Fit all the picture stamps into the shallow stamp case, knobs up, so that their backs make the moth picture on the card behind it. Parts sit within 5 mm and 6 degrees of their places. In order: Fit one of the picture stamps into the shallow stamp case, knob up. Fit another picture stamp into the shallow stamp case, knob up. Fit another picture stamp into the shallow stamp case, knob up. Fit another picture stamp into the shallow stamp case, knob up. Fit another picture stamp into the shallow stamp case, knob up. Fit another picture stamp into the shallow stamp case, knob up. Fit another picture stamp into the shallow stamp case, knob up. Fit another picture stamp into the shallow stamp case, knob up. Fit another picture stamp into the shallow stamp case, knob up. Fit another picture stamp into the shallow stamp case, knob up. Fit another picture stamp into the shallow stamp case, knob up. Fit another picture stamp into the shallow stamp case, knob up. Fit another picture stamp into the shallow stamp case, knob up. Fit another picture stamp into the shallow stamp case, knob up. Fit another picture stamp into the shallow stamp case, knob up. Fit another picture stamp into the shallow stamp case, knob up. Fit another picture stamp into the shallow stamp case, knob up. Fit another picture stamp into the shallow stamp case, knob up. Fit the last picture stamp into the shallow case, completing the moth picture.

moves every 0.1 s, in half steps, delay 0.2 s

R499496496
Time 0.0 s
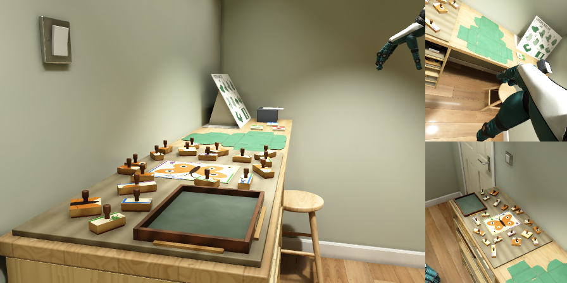C511 R651494555500600500418500557096t515488623i521606624m504606625r487607622l472604602e713483485

hold
Ri501500500r500489501l500498501
Ri502500500m501500500r500458494l502476507
Rm502500500r502436467l506446496
Rm502500500r503448447l507438468
Ri501500500r502475456l504462454
Rr501496479l502488462
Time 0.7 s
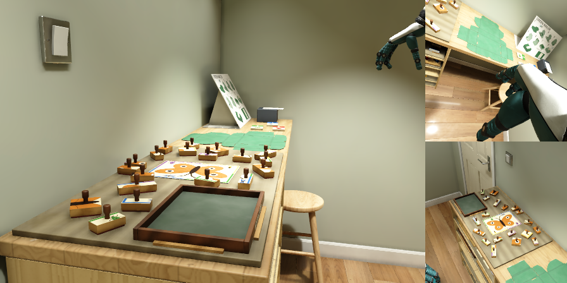C511 R651494555500600500418500557096t515488623i523605624m505606625r488564614l474578609e713483485

Rr500500495l500500484
Rr500501495l501500494
R500498498
R498502500
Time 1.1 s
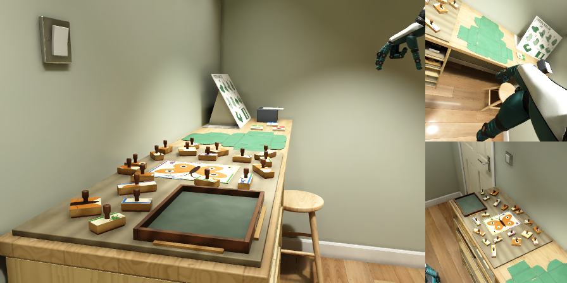C511 R651494555500600500418500557096t515488623i524605624m506606625r490539571l479539562e713483485

R492508503500502502500
R485516507500504502500
R477524510501506504500
R470532512499508504500
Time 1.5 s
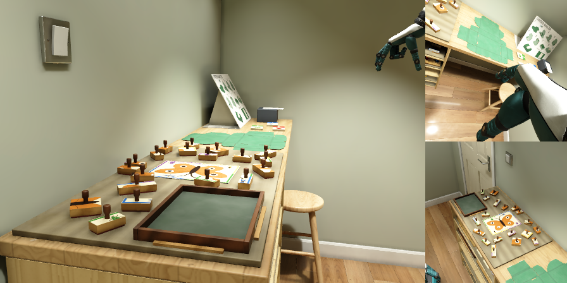C511 R651495555499600500418500557096t515488623i524605624m506606625r490540567l479539559e712485485

R462538513499508504500
R454546513499508506500
R445552512501510504500
R436558508499510504500
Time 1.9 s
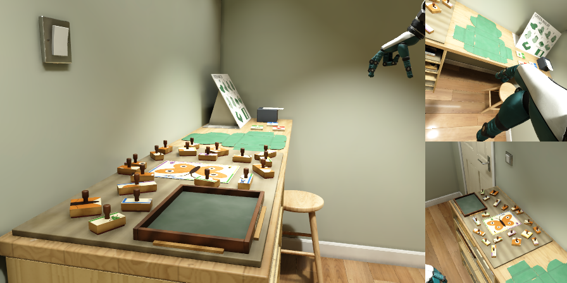C511 R645502558497600499421498561096t515488623i524605624m506606625r490540567l479539559e705491485

R425560502499510504500
R418562495498510502500
R410560488498508500500
R401558480498506500500
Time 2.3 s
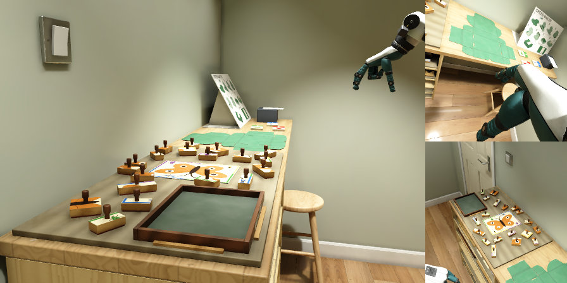C511 R633514560493600498425496566096t515488623i524605624m506606625r490540567l479539559e692501484

R395554472500506500500
R392550463500504498500
R392542455
R391534447501502496500
